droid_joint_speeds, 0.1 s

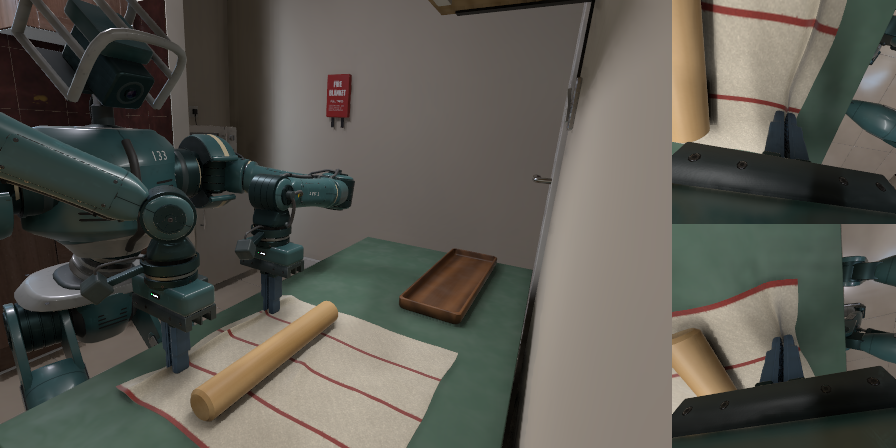R joints 120 21 -126 104 -65 62 -29, 427 -82 13, -1 0 -100, -99 -12 0, 3. L joints 82 37 -80 115 86 -97 -6, 395 116 14, 1 0 -100, -99 -12 -1, 3. Torso joints 241. Base. Camera 862 -298 330, -60 76 -25, 78 63 5

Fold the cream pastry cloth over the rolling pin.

[0.02, 0.01, 0.00, 0.02, 0.00, 0.00, 0.01, 0.95, 0.03, -0.02, 0.00, 0.02, 0.01, -0.04, 0.06, 0.95, 0.000, 0.000, 0.000, 0.00]
